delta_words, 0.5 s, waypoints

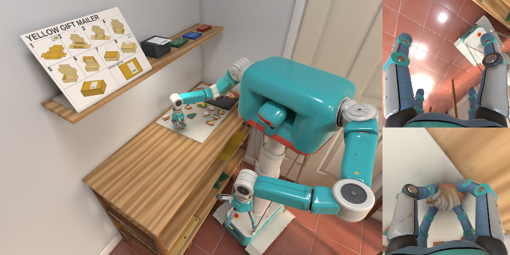R -127 954 1093, 0 100 1, -87 0 50, 39, tips 0 -26 123, 30 0 123, 0 26 122, -30 0 122. L 158 845 421, 0 100 0, -64 0 77, 126, tips 0 73 123, 73 0 123, 0 -73 123, -73 0 123. Base. Camera 1797, -3 66 75, 100 5 0

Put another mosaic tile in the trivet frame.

R right 19 up 36 away 19 tipaway 1 ccw 5 close 15t500516493i477500491m500479491r521500492 B500500500
